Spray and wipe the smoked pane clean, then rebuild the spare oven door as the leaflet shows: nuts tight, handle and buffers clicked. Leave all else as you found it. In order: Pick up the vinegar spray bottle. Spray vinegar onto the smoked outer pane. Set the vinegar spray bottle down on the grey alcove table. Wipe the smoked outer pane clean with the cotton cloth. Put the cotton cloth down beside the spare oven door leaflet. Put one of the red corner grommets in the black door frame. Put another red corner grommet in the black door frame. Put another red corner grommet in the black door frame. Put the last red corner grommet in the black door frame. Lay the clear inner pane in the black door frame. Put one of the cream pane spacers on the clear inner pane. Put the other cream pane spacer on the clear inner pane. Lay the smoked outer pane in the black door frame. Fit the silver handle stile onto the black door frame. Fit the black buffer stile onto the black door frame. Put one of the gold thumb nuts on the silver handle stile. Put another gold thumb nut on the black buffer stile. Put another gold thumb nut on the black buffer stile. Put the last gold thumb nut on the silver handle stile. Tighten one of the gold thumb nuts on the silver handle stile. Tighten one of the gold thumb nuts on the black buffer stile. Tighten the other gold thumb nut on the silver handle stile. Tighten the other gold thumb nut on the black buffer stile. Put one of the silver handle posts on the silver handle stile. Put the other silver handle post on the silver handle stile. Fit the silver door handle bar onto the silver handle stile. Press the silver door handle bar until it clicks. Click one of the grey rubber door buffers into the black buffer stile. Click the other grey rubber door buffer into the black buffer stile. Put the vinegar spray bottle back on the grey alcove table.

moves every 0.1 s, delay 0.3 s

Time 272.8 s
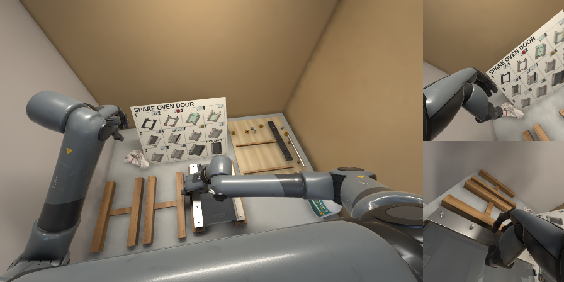C555 R482668305502600496400502501017t517523608i526568609m506545563r486542557e589597288 L424602337500600501515501401035t517479623i526428625m506427625r487460566e407607243

Rt501496500m500499507r500499505
Ri501504500m500498507r500499505
Rm500499507r500499506
Rm500500505r500499505
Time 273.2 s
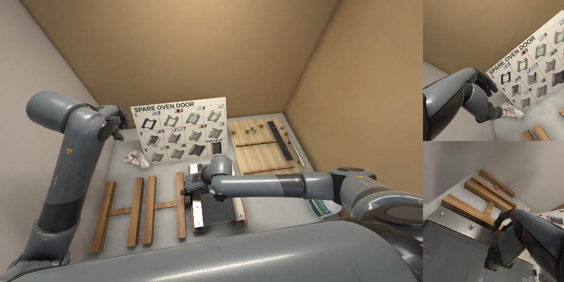C555 R482668305502600496400502501025t517518608i527575609m506544566r487541559e589597288 L424602337500600501515501401035t517479623i526428625m506427625r487460566e407607243

hold
R500495500r500500502
R500485500m500500501
R501472500
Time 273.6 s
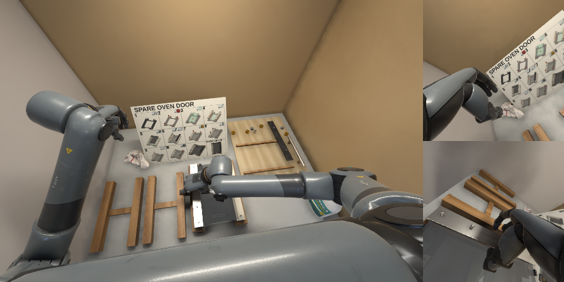C555 R482668305502600496400502501026t517517608i527576609m506544574r487540566e589597288 L424602337500600501515501401035t517479623i526428625m506427625r487460566e407607243

R503458501500502500500
R511457508500509500500
R531475521500523499500
R547493532500535499500
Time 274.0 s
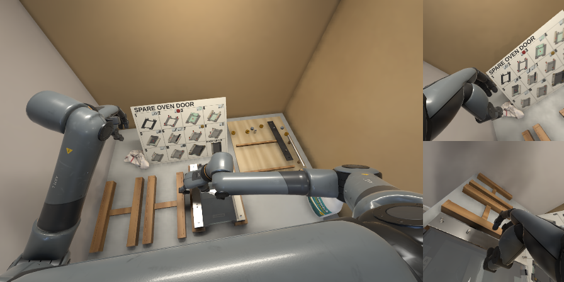C555 R483657306502600496400502503026t517517608i527576609m506544575r487540567e592593289 L424602337500600501515501401035t517479623i526428625m506427625r487460566e407607243

R554501536501540500500
R555502537501541500500
R554502537501541500500
R553502538501541499500
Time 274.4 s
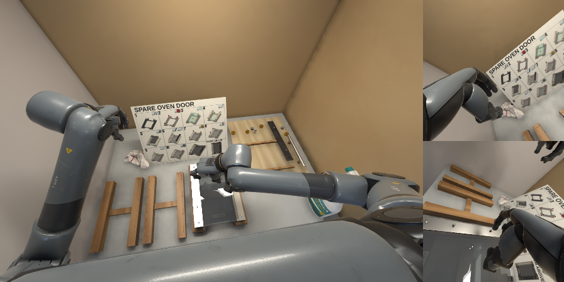C555 R500650318500600496412502547026t517517608i527576609m506544575r487540567e605590277 L424602337500600501515501401035t517479623i526428625m506427625r487460566e407607243

R554503538501541499500
R554503537501541499500
R555502537501541499500
R555502537501541499500e489513495
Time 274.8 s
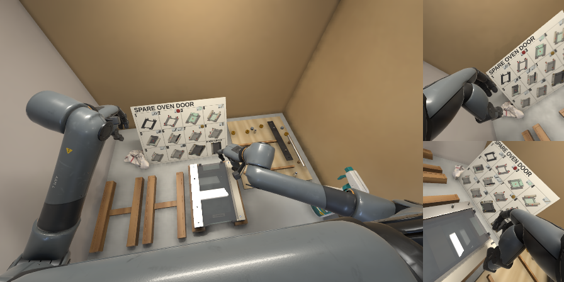C555 R523650335498600497455502589026t517517608i527576609m506544575r487540567e609592263 L424602337500600501515501401035t517479623i526428625m506427625r487460566e407607243

R554502537500542498500e486514504
R553502538500542498500e482515511
R554502538500541498500
R554502537500541498500
